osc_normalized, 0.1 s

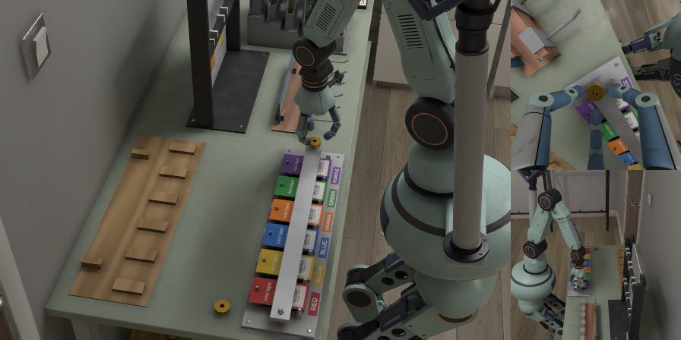R 241 -135 886, -5 -3 -100, -49 87 0, 41, tips 0 -28 147, 24 14 147, -25 14 147. Base. Camera 104 1310 2121, 14 -72 -68, -98 -19 0

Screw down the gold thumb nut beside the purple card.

[-0.003, 0.001, -0.019, 0.012, -0.012, 0.032, 0.42, 0.000, 0.000, 0.000, 0.000, 0.000, 0.000, 0.000, 0.000, 0.000, 0.000, 0.000, 0.000]
